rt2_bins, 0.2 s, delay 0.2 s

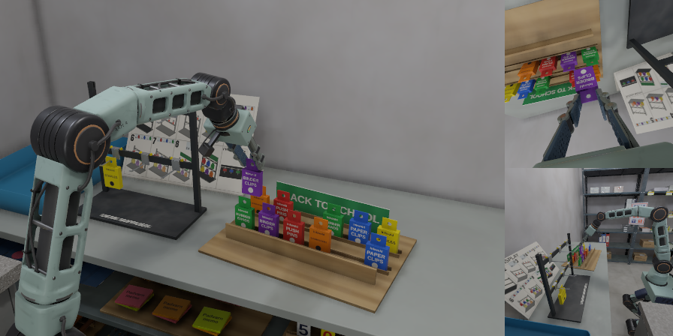R 657 -67 219, 60 -3 -80, 3 100 -1, 34. Base. Camera -437 -622 780, 81 41 -43, 45 -89 -1

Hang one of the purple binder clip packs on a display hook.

0 113 162 121 128 132 131 206 128 128 128
